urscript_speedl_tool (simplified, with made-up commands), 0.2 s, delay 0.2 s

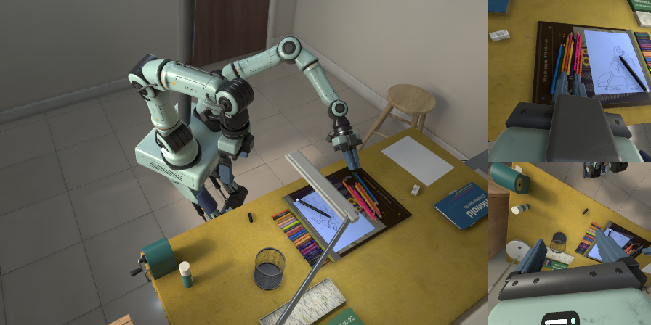R -9 667 609, 0 100 0, 40 0 92, 94. L 438 938 863, 27 59 -76, -94 0 -34, 13. Camera 1015, 2 73 68, 100 -2 0

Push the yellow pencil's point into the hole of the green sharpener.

right: speedl(in_tool([0.000, 0.000, 0.000, 0.00, 0.00, 0.00]), a=5)
right: rq_move(0)
left: speedl(in_tool([-0.057, -0.001, 0.088, 0.00, 0.00, 0.00]), a=5)
left: rq_move(220)
